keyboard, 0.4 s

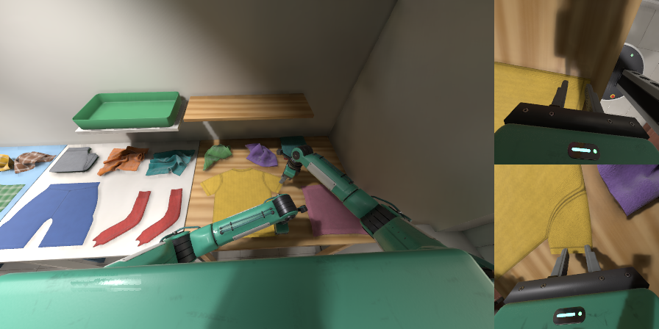R 190 749 491, -27 96 -2, 40 13 91, 32. L 128 748 237, 0 100 0, 6 0 -100, 34. Base. Head -3 52. Camera 791, 0 79 62, 100 0 0

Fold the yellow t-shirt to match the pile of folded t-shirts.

L> d1 x3
